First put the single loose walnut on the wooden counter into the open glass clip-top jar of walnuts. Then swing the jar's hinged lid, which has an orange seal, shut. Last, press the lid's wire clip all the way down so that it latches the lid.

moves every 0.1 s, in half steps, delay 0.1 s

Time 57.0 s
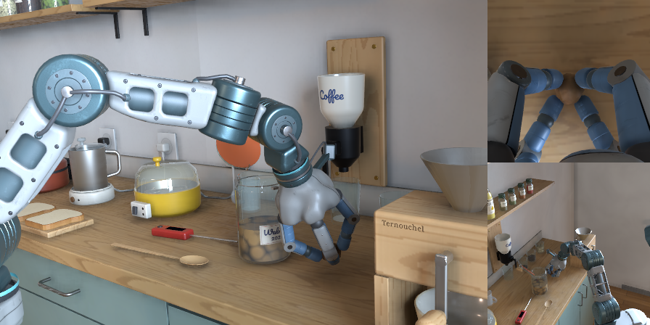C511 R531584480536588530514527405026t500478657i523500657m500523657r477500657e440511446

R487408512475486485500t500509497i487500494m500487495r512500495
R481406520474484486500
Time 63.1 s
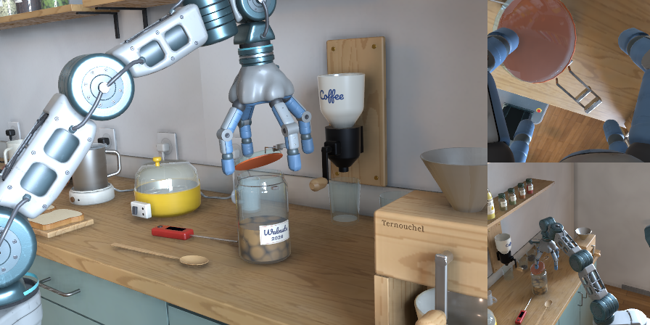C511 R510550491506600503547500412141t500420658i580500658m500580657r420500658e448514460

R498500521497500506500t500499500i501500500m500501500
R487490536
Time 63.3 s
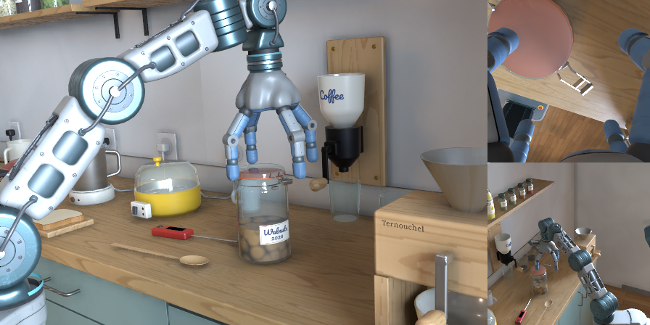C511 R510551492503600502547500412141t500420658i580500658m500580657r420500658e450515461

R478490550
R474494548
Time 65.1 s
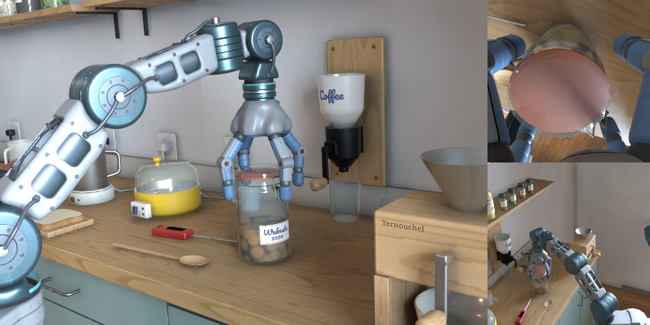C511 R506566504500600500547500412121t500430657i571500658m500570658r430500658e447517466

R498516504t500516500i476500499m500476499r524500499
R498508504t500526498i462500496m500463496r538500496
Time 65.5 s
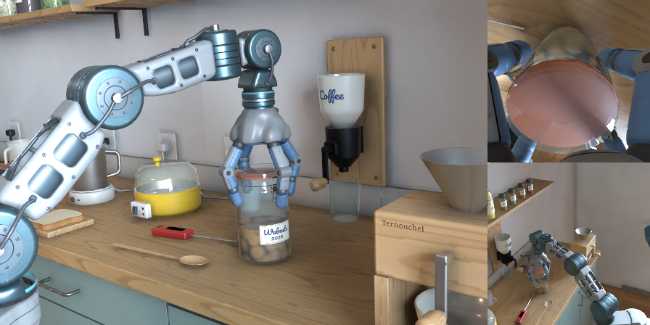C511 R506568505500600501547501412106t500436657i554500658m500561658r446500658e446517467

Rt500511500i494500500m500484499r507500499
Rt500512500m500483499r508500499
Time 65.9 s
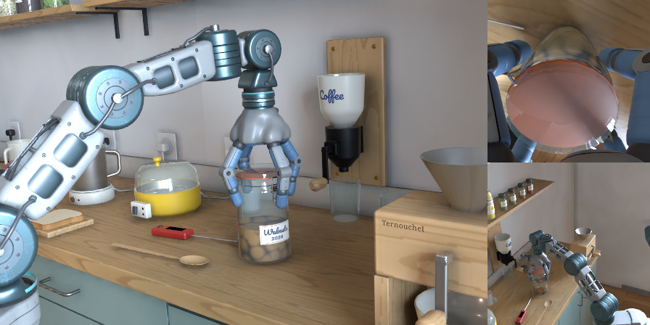C511 R506568505500600501547501412107t500435657i554500658m500561658r446500658e446517467

Rm500468495
hold
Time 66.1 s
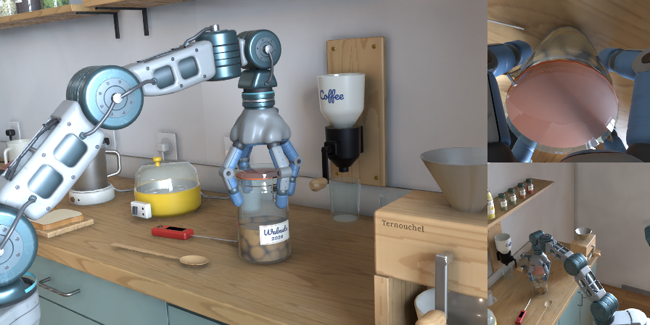C511 R506568505500600501547501412106t500436657i554500658m500561658r446500658e446517467

hold
R499500501t500511500i489500499m500484499r511500499
R499498501t500501500i501500500m500501500r499500500
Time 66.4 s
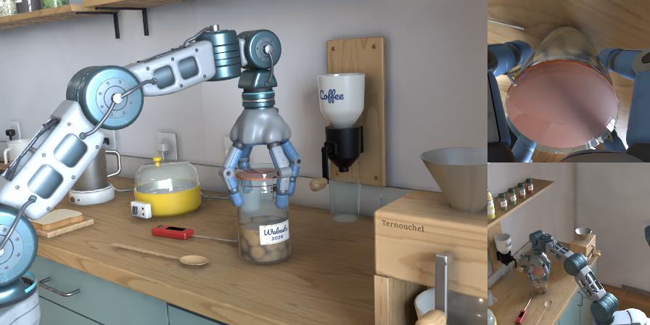C511 R506568505500600501547501412106t500436657i554500658m500561658r446500658e446517467

R500494500t500498500i502500500m500502500r498500500
R500486500t500499500i501500500m500501500r499500500
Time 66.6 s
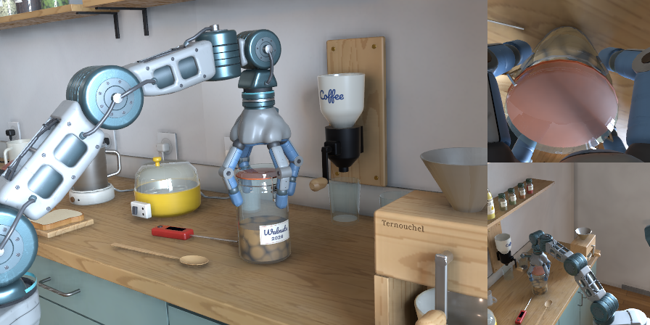C511 R506568505500600501547501412109t500434657i555500658m500563658r445500658e446517466

R500468500t500498500i502500500m500502500r498500500
R499450499500500497500i501500500m500501500r499500500
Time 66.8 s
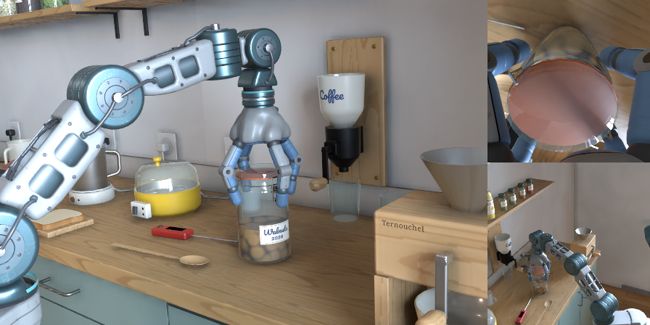C511 R505566505500600500547500412111t500433657i556500658m500564658r444500658e447516466

R497434497503500494500t500487500i521500499m500513500r479500499
R493422495506500492500t500494500i513500499m500506499r487500499
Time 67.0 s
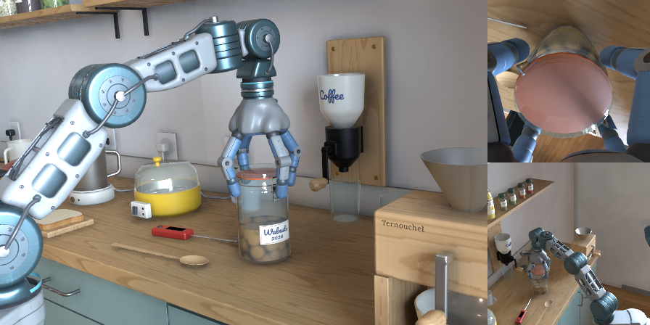C511 R505558505502600501547500412118t500430657i561500658m500567658r440500658e447515465

R488416492509500489500t500486500i521500499m500516499r479500499
R482414486511500485500t500493500i509500500m500508499r491500500e464474481
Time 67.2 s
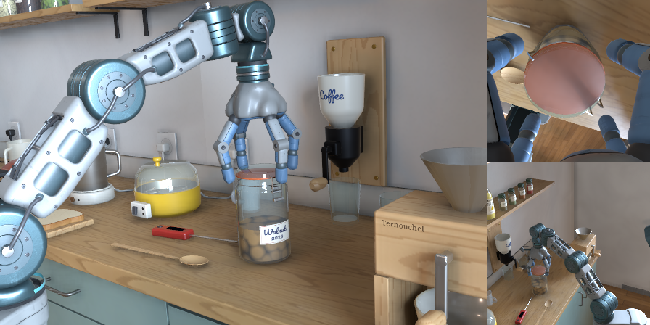C511 R505552505505600503547501412128t500425657i570500658m500572658r430500657e446513464

R475414485512500481500t500483500i518500500m500519500r482500500e447470478
R472420485514500479500i516500500m500516500r483500500e443468476
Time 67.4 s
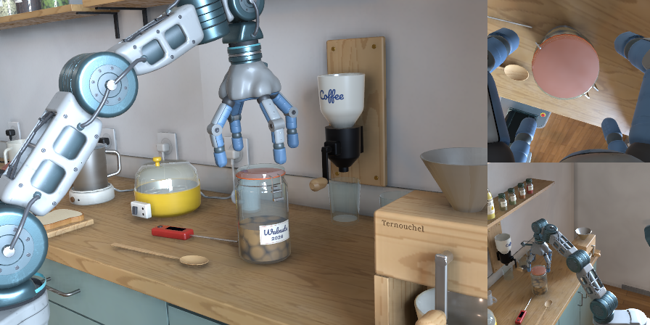C511 R503543503511599508547502412142t500417657i578500658m500579658r422500657e440509462

R479438486511500485500m500512500
R488460490506500489500
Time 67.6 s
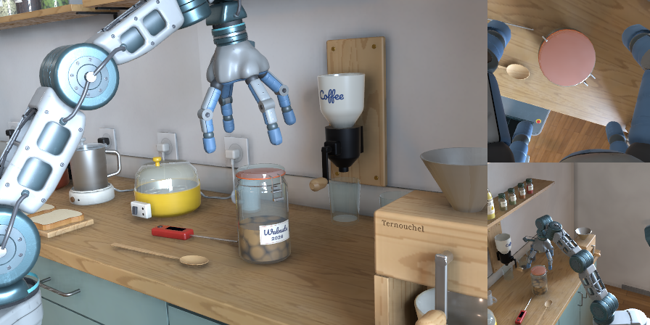C511 R500534502518597513547503412160t500407657i590500658m500591658r410500658e435507459

R496482496i502500500
hold
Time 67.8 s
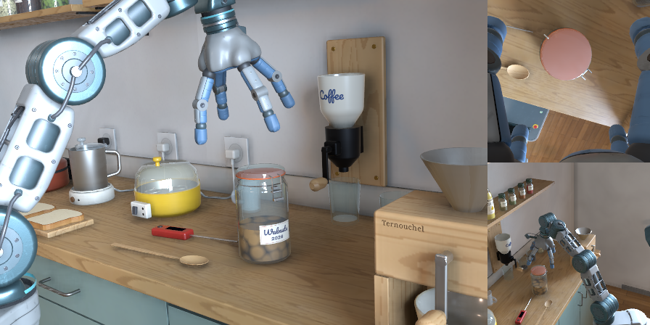C511 R499531501522597514547503412160t500406657i593500657m500594658r406500657e433506458

hold
hold
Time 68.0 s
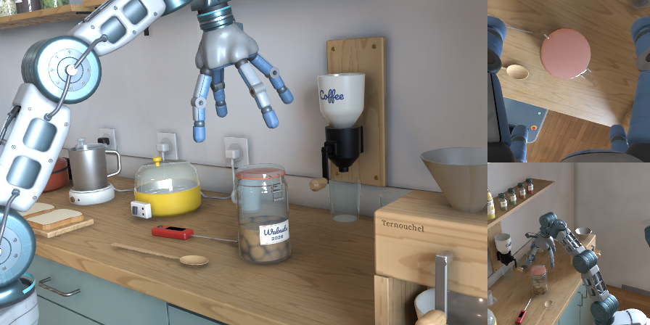C511 R499531501522597514547502412160t500406657i594500658m500594658r406500657e433506458

hold
hold
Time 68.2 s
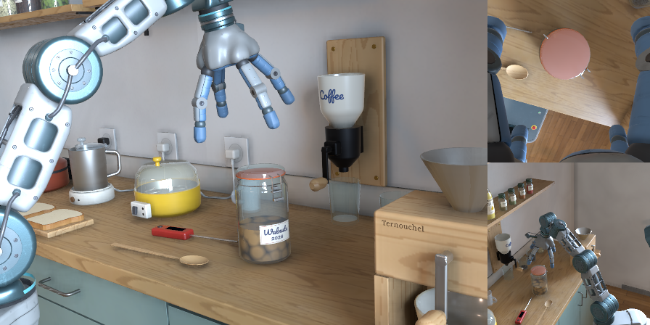C511 R499531501522597514547502412160t500406657i594500658m500594658r406500657e434506458

hold
hold
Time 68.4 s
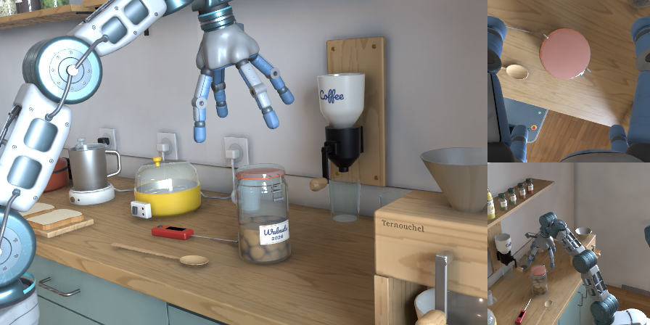C511 R499531501522597514547502412160t500406657i594500658m500594658r406500657e434506458

hold
hold
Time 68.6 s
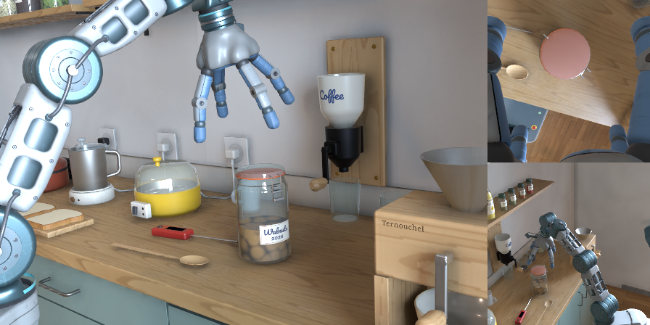C511 R499531501522597514547502412160t500406657i594500658m500594658r406500657e434506458

hold
hold
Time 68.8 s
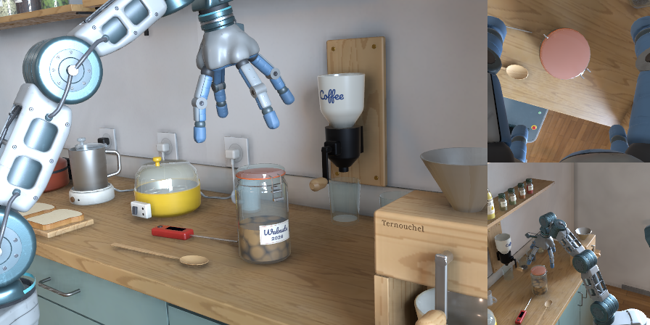C511 R499531501522597514547502412160t500406657i594500658m500594658r406500657e434506458

done
